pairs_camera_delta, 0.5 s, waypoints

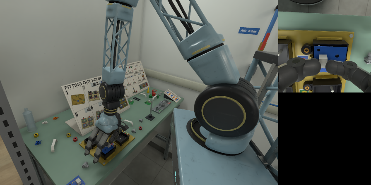R -152 251 667, -14 93 35, -58 21 -79, 6, tips 0 -18 158, 30 95 176, 0 12 161, -30 95 176. Base. Camera 584, 8 -90 -43

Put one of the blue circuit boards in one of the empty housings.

position x=-2 y=+2 z=-1 rotation rx=+2.4 ry=+0.8 rz=-1.1 grip=-6 thumb thumb_x=+0 thumb_y=+5 thumb_z=-3 index index_x=+0 index_y=+0 index_z=+0 middle middle_x=+0 middle_y=-8 middle_z=-4 ring ring_x=+0 ring_y=+0 ring_z=+0
